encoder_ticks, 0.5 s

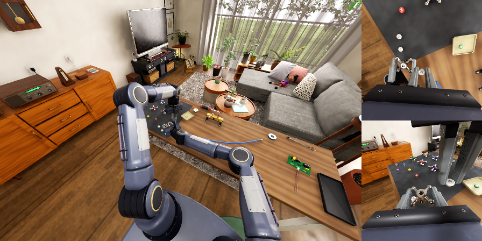R joints -23 101 55 59 30 -23 74, 501 439 78, 45 80 -41, 87 -49 0, 52. L joints 23 40 12 72 -31 66 -122, 549 408 129, 0 0 -100, 87 -49 0, 17. Torso joints 521. Camera 44 73 736, 60 33 -72, 50 -87 2
1789,3195,2679,2721,2388,1788,2893,52,2309,2504,2180,2867,1698,2799,664,17,521

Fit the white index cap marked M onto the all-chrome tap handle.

1789,3194,2678,2721,2390,1788,2893,42,2373,2425,2182,2971,1707,2759,623,12,521
